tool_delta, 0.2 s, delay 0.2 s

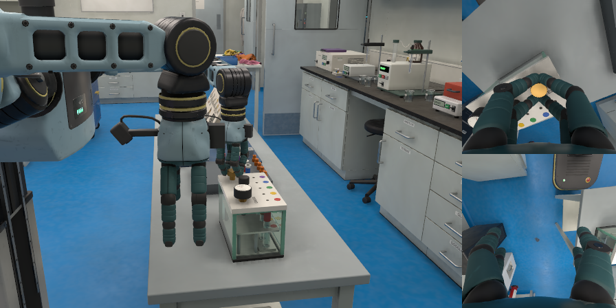R -61 261 532, 0 100 0, -6 0 100, 112, tips 19 -66 131, 19 66 131, -19 66 131, -19 -66 131. L 5 381 1006, -1 100 0, 37 0 93, 0, tips 19 6 130, 19 -6 131, -19 -6 130, -19 6 131. Base. Camera 540, 0 32 95, 100 0 0

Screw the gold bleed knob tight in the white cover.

R500500500500500500500 L501500499500500616500t500494498i500512494m500510495r500487494
